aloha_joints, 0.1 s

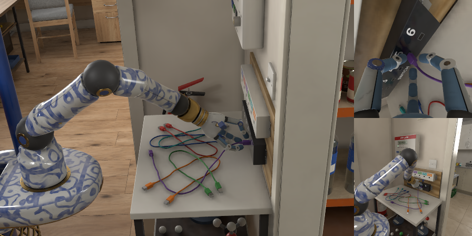R joints 27 48 54 108 53 -40 109, 699 99 951, 81 1 -59, -59 -2 -81, 28, tips 0 -22 147, 19 11 146, -19 11 147. Torso joints 513. Base. Camera 553 -1216 1763, -4 88 -48, 100 1 -6
[0.478, 0.837, 0.938, 1.884, 0.925, -0.702, 1.895, 0.20, 0.000, -0.022, 0.147, 0.019, 0.011, 0.146, -0.019, 0.011, 0.147, 0.513, 0.000, 0.000, 0.000]

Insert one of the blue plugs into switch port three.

[0.484, 0.819, 0.945, 1.899, 0.936, -0.702, 1.896, 0.19, 0.000, -0.022, 0.146, 0.018, 0.011, 0.146, -0.018, 0.011, 0.147, 0.513, 0.000, 0.000, 0.000]
